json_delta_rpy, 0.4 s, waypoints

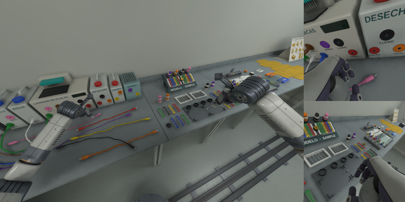R 530 -342 194, 19 22 -96, 74 -67 0, 13, tips 17 27 107, 18 67 107, 6 43 74, -10 40 66, -21 39 59. L 570 407 44, 20 -21 -96, -66 -75 3, 9, tips 17 -29 105, 18 -64 107, 7 -43 73, -10 -40 65, -21 -39 58. Base. Head 0 43. Camera 133 0 580, 73 0 -68, 0 -100 0

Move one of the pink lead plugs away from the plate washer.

{"right": {"position": {"x": 0.0, "y": -0.1, "z": 0.0}, "grip": 0.14, "thumb": {"thumb_x": 0.0, "thumb_y": -0.1, "thumb_z": 0.0}, "index": {"index_x": 0.0, "index_y": -0.1, "index_z": 0.0}, "middle": {"middle_x": 0.0, "middle_y": 0.0, "middle_z": -0.2}, "ring": {"ring_x": 0.0, "ring_y": 0.3, "ring_z": -0.1}, "little": {"little_x": 0.8, "little_y": -0.2, "little_z": 0.4}}, "left": {"position": {"x": 12.0, "y": -2.8, "z": 0.2}, "rotation": {"roll": 1.1, "pitch": -0.9, "yaw": 4.2}, "grip": 0.12, "thumb": {"thumb_x": -0.4, "thumb_y": 2.0, "thumb_z": 1.3}, "index": {"index_x": -0.8, "index_y": -2.9, "index_z": 1.2}, "middle": {"middle_x": -0.1, "middle_y": -0.1, "middle_z": 0.3}, "ring": {"ring_x": -0.1, "ring_y": 0.0, "ring_z": 0.0}, "little": {"little_x": 0.0, "little_y": 0.1, "little_z": 0.9}}, "base": {"forward": -0.1, "left": -0.2, "turn_left": 0.0}}
